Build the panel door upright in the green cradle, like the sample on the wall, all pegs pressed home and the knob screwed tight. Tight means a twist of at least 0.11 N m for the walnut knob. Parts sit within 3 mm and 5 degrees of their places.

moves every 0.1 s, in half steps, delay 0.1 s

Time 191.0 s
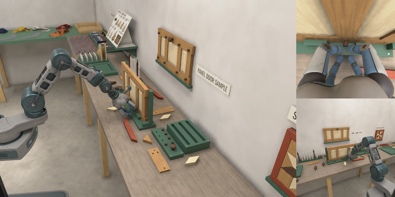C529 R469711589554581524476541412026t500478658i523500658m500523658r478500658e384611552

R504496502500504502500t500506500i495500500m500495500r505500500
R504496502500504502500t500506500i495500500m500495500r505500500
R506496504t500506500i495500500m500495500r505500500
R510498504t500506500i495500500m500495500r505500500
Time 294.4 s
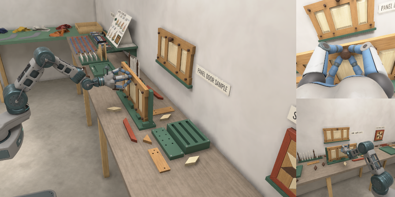C529 R465662612593500537520584450033t500474657i525500657m500526657r474500657e357613566

Rt500499500i502500500m500502500
R500500498498500500500t500498500i503500500r499500500
R500500498479500492500
R500500500451500480500m500501500r499500500
R500500500424500469500
R500500500409500464500
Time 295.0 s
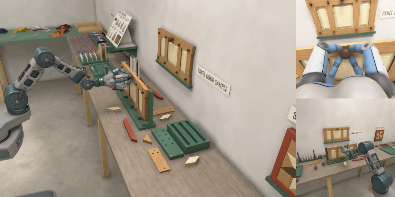C529 R465662612593500537526573436037t500472657i528500657m500528657r473500657e358613565

R500500500402500461500
R500500500400500460500
R500500500400500460500
R500498498400500460500
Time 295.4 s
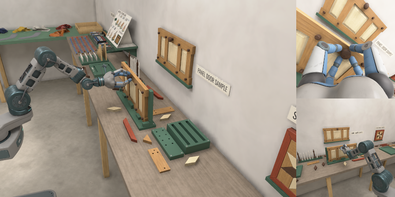C529 R465663612593500537537504407037t500472657i528500657m500528657r472500657e359612565

R500500498400500458500
R500500500400500458500
R500500500400500460500
R500500500400500460500
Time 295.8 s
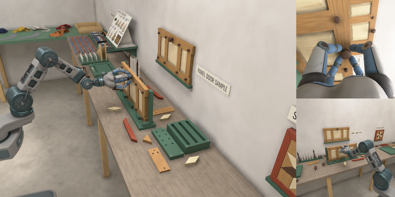C529 R465662612593499537526431433037t500472657i528500657m500528657r472500657e361612564

R500500498400500460500
R502500500400502460500
R500498500400500458500
R500500500398500458500
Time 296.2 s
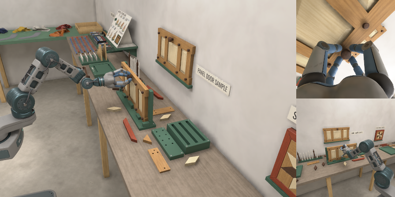C529 R465662612593500537500400501037t500472657i528500657m500528657r472500657e362613563

R500500498400500460500
R500500502400500460500
R500498500400500458500
R500500500400502458500
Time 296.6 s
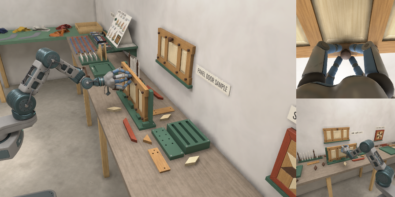C529 R465662612593500537472432568037t500472657i528500657m500528657r472500657e364613561

R500500498400502460500
R500500502400500460500
R500498498400500460500
R500500498400500460500
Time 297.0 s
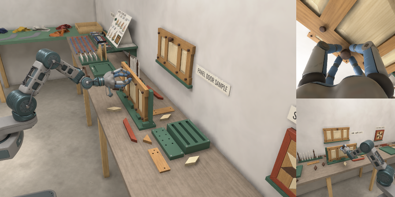C529 R465662612593500537463506593037t500472657i528500657m500528657r472500657e364614560

R500500502400500458500
R500500500398500458500
R500500500398500460500
R500500498400500460500
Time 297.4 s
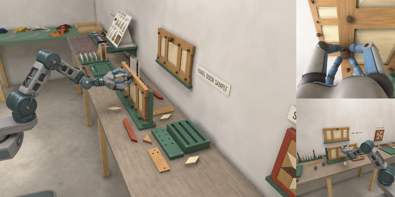C529 R465662612593500537476577559037t500472657i528500657m500528657r472500657e365615560

R500500500409500462500
R500500500422500469500
R500500500449500480500
R500500500479500492500
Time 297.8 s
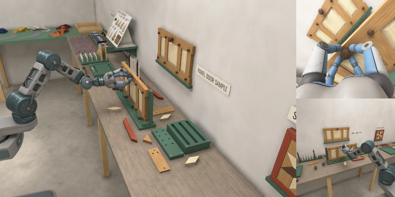C529 R465662612593500537501600497037t500472657i528500657m500528657r472500657e365615559

R500500500496500497500
R500500500
R500500498500500500500t500501500i498500500m500498500r501500500
Rt500504500i495500500m500496500r504500500
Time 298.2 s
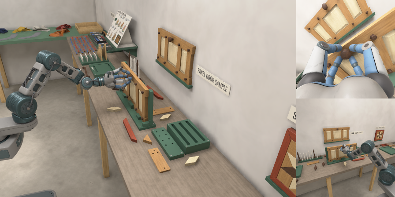C529 R465662612593499537506599487037t500472657i528500657m500528657r472500657e365615559

hold
Rt500504500i495500500m500496500
Rt500499500i495500500m500496500r504500500
Ri500500499m500495500r499500500
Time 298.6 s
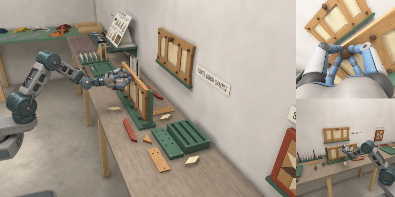C529 R465662612593500537505599487030t500475657i524500658m500524658r475500657e365615559

Rt500505498i492500496m500492497r508500497
Rt500513495i481500490m500482491r519500491
Rt500520491i471500484m500472483r529500484
Rt500519491i472500484m500472483
R500498500502500500500t500518491
R500498500521500508500m500473484
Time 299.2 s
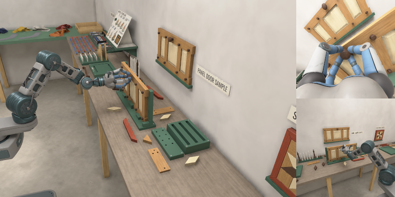C529 R465662612593500537505599488026t500477656i522500656m500521657r477500657e365615559

R500500500549500520500
R500500500574500530500
R500498500589500535500
R500498500596500539500
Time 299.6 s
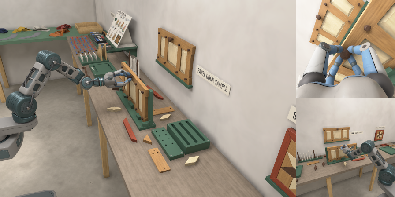C529 R465662612593500537489595528026t500477656i522500656m500521657r477500657e365615559

R500500500600500540500
R500498500600500540500
R500498498598500539500
R500498498598500539500
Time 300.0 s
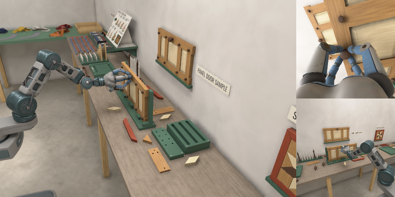C529 R465662612593500537467545583026t500477656i522500656m500521657r477500657e365615560

R500500500600500540500
R500500500600500540500
R500500500600500542500
R500500498600498542500
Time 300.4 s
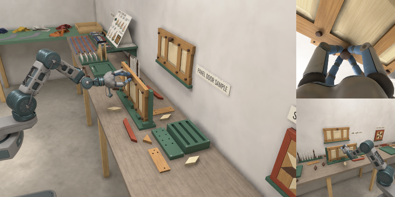C529 R465662613593499537465467588026t500477656i522500656m500521657r477500657e364614561

R500500498598500539500
R500500498598500539500
R500502500598500539500
R500502498600500540500
